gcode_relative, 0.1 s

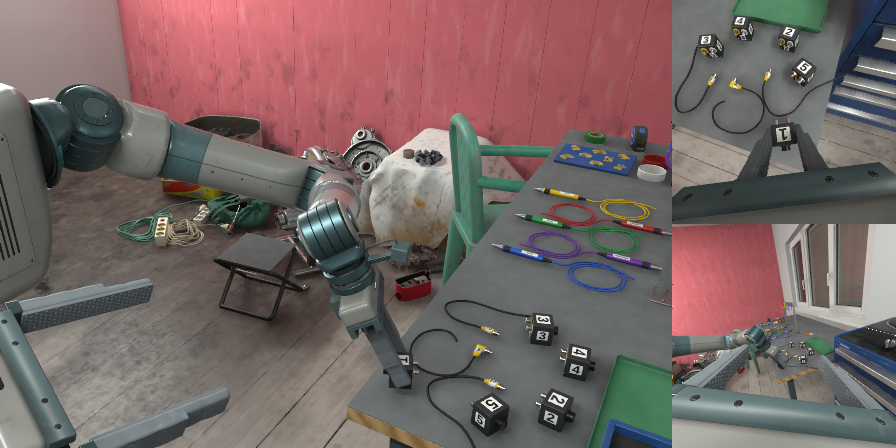R 577 -11 334, 16 97 -19, 93 -21 -31, 128. L 588 383 48, 37 23 -90, 53 -85 0, 39. Camera 974 -295 705, -53 70 -47, 80 60 1

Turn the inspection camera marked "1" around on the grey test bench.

T2 G91 G1 X-0.4 Y-4.3 Z-0.2 A-0.1 B0.0 C4.1 S0.2
